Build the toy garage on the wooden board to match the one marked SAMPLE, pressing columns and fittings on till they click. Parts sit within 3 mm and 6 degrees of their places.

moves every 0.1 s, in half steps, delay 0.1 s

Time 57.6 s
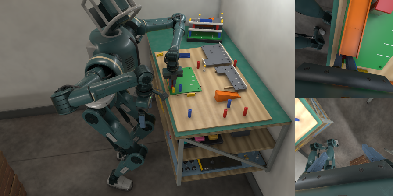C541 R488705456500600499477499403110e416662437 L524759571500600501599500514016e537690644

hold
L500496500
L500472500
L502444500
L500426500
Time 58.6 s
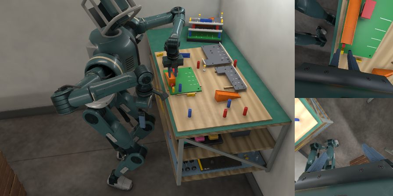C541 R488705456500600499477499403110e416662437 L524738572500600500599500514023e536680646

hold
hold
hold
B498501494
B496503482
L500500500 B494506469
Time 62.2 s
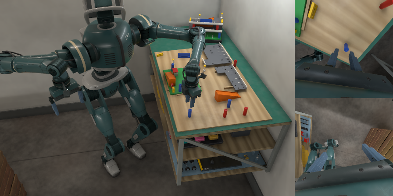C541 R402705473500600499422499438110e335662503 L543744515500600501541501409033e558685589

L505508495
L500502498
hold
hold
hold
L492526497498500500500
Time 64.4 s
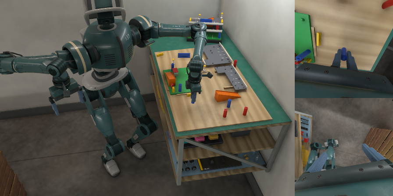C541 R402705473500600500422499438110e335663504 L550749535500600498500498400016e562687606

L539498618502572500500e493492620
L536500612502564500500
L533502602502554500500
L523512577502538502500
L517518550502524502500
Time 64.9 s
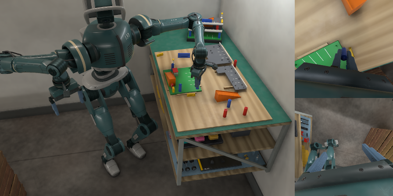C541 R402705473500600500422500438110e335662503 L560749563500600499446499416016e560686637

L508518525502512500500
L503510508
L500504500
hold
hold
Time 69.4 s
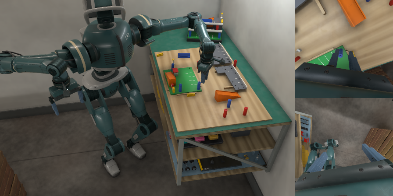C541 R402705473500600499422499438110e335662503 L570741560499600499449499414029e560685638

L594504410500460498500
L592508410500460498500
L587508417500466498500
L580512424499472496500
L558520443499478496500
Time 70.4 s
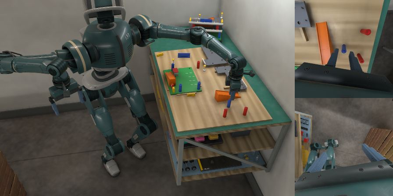C541 R402705473500600499422499438110e335662503 L600746530500600499488499401033e559687593

L500502500500500500500
hold
L500500500
hold
L500500500500498500500
L496512499500478500500
L490528497500458500500
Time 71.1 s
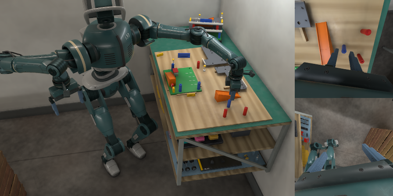C541 R402705473500600499422499438110e335662503 L600746530500600499489499401033e560687593

L492542497500462500500
L496546501500478500500
L498542500500490500500
L500530500500496500466
L502516500
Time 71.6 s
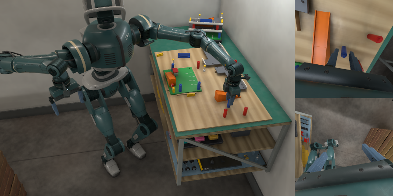C541 R402705473500600499422499438110e335662503 L598756529500600500514500401033e559691593

L500506500
hold
L500500500
hold
L500496500
L500472500
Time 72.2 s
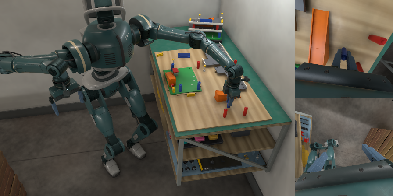C541 R402705473500600499422499438110e335662503 L598758529500600500515500401016e559692592

L500442502
L492416517500496500500
L479410539500492500500
L464436572500488500500
L450476598500486502500
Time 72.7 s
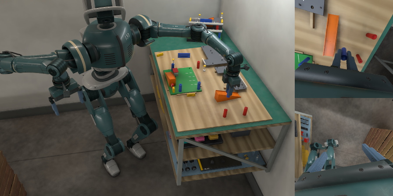C541 R402705473500600500422499438110e335662503 L596741535501600499518499402016e561685600

L443504611501484504500e501498631
L442512614501482504500e489502631
L442514614500480502500e478506626
L442514616500478502500e467508622
L442514616500478502500
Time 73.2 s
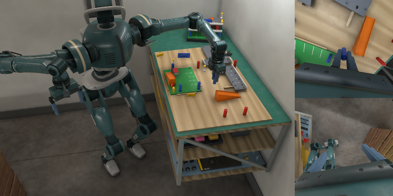C541 R402705473500600500422499438110e335662503 L582741565501600499534499406016e561684634

L442514614500480502500
L442514614500480502500
L442514614500480502500
L442514614500480502500
L442514614500482502500e400512593
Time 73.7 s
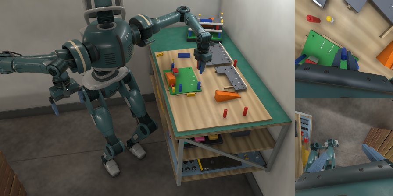C541 R402705473500600500422499438110e335662503 L567745595501600499551499414016e546687664

L445514609500484502500e395514584
L451516596500486502500e399510567
L462524574502490502500
L476532546502494502500
L489526522
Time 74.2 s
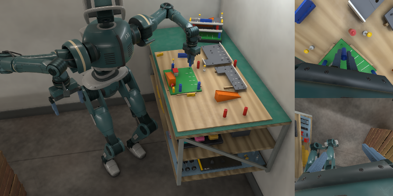C541 R402705473500600499422499438110e335662503 L556750620500600499561499421016e521689685

L497514507
hold
L500502500
hold
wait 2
L504502501
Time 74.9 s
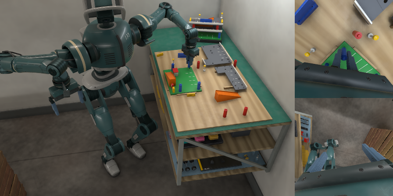C541 R402705473500600499422499438110e335662503 L555753621500600500562500421016e518688686

L508504503
L507504503
L502504502
L500506500
L500510500
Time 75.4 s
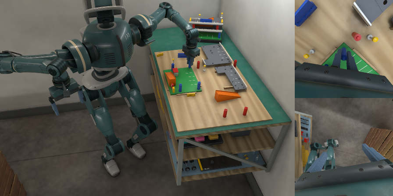C541 R402705473500600499422499438110e335662503 L556754622500600500562500421016e519688686

L500514500
L500516500
L500510500
hold
hold
L500514500
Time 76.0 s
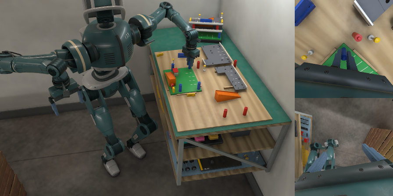C541 R402705473500600500422499438110e335662503 L556755622500600500562500421016e519688686

L500516500
L500518500
L502520500
hold
L502518500
L500506500
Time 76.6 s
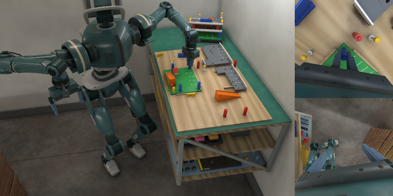C541 R402705473500600500422500438110e335662503 L556756621501600500562500421016e520688686

L500494500e494510503
L500492500e496506503
L500492500
hold
L502496500
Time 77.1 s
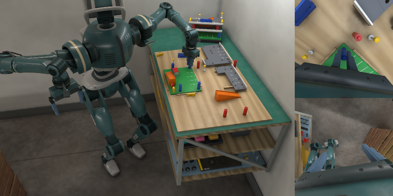C541 R402705473500600500421499438110e335663503 L556755622500600501562500421016e519689686

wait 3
L502502500
L502506500498500500513
L502506500
hold
hold
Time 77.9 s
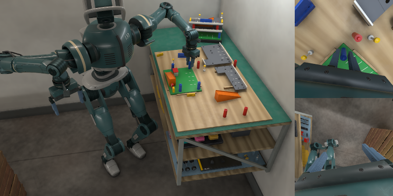C541 R402705473500600499422499438110e335662503 L556756622500600500562500421029e519688686

L498496500
L500470500
L507442503500498500500
L535434521500486500500e494508503
L567444541500470500500e504510497
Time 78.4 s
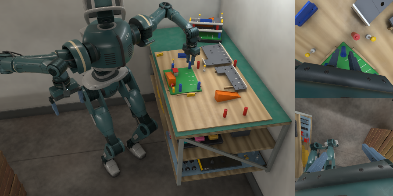C541 R402705473500600499422499438110e335662503 L557750622500600500562500421029e518688686

L589472556500460500500e511506494
L600496564500454500490e523498489
L607508567502450500500e530496486
L607510567502448500500e538496480
L607512567502446498500e543496476
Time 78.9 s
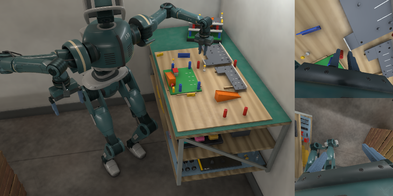C541 R402705473500600499422499438110e335662503 L580743636499600499586500449019e522689684

L607512567502446498500e550496469
L607510567502448498500e557496461
L606510565502452498500e564496450
L598512561504458497500
L587514554504464497500
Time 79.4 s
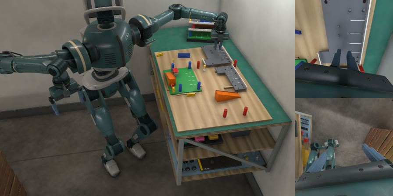C541 R402705473500600499422499438110e335663503 L608745652499600498600501494019e536688675

L562526539504476497500
L538536525502486498500
L520530513
hold
hold
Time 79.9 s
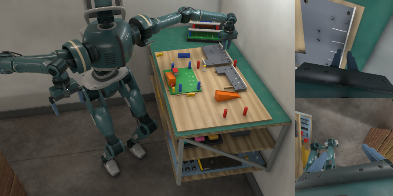C541 R402705473500600499422499438110e335662503 L623752661500600499599501514019e548687662

hold
hold
L499514492502500500500
L498526484
L498530488
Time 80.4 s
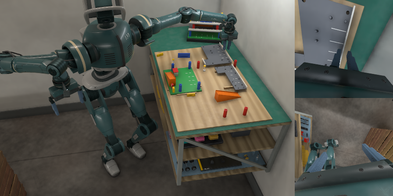C541 R402705473500600499422499438110e335662503 L623753660500600500599500514019e548688662

L499526496
L500516500
hold
hold
L500500500500500500480
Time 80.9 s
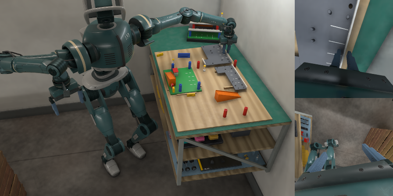C541 R402705473500600499422499438110e335662503 L623759659500600500599500514019e549688661

hold
hold
hold
L500494500
L500470500
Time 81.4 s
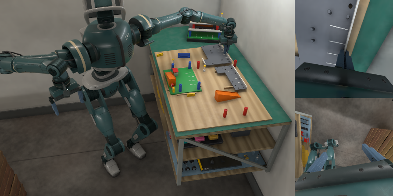C541 R402705473500600499422499438110e335662503 L623759659500600500599500514003e549688661

L497444494
L480432477
L464438461
L448458445
L438478434
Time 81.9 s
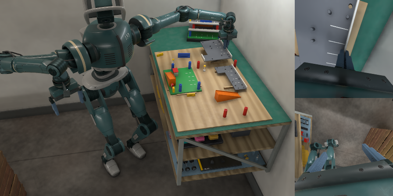C541 R402705473500600499422499438110e335662503 L619746655501600500599499514003e544687667

L433490429e468508529
L433494429e473512522
L433496427
L433494427
L431496429
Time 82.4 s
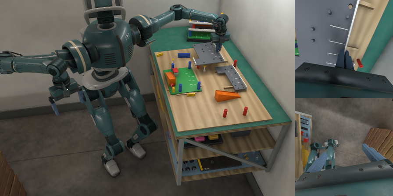C541 R402705473500600499421499438110e335662503 L601742637501600501599498514003e536689675

L431494427
L433494427
L433494427e503506495
L433496429
L433494429496500503500
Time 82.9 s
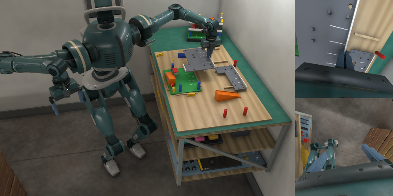C541 R402705473500600499422499438110e335662503 L583740619501600501599499514003e535689676

L431496429
L433494427
L433494429
L438498434
L450510449
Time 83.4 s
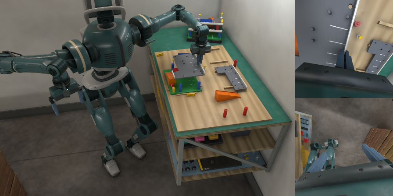C541 R402705473500600499422499438110e335662503 L565739600501600500599499514003e540687671

L467518464
L481516482
L493510495
hold
hold
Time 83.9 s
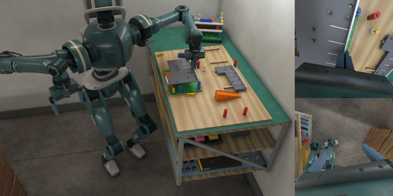C541 R402705473500600499422499438110e335662503 L557742592500600500599500514003e544687667

hold
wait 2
L517500504
L531502506502502502500
L529508506
L519514505
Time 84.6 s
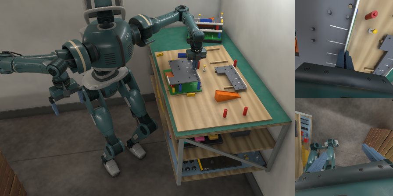C541 R402705473500600499422499438110e335662503 L560742593500600501599500514003e545687666

L509512505
L502504502
hold
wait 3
L500502500
L500506500
